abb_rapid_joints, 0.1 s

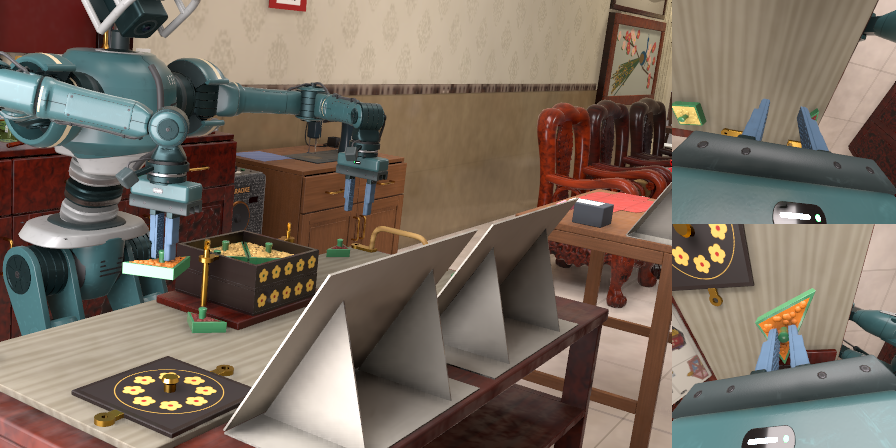R joints 109 56 -114 99 -80 81 -60, 470 -296 1012, 0 1 -100, -98 -18 0, 14. L joints 87 70 -86 104 90 -91 -57, 434 363 1002, -1 0 -100, -100 1 1, 40. Torso joints 434. Base. Camera 1483 -1350 1406, -53 82 -22, 83 56 9
T_ROB_R: MoveAbsJ [109.4,55.8,-113.7,99.5,-80.3,80.6,-59.7], vmax, fine, tool0;
T_ROB_R: g_MoveTo 14.1;
T_ROB_L: MoveAbsJ [87.2,69.9,-86.3,103.6,89.8,-91.4,-56.7], vmax, fine, tool0;
T_ROB_L: g_MoveTo 39.8;
Set_torso [433.6];
Set_base [0.0,0.0,0.0];

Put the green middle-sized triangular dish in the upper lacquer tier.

T_ROB_R: MoveAbsJ [112.6,50.0,-111.4,99.8,-76.4,83.9,-49.5], vmax, fine, tool0;
T_ROB_R: g_MoveTo 0.0;
T_ROB_L: MoveAbsJ [87.1,69.9,-86.3,103.6,89.7,-91.3,-56.7], vmax, fine, tool0;
Set_base [-0.1,0.0,0.0];
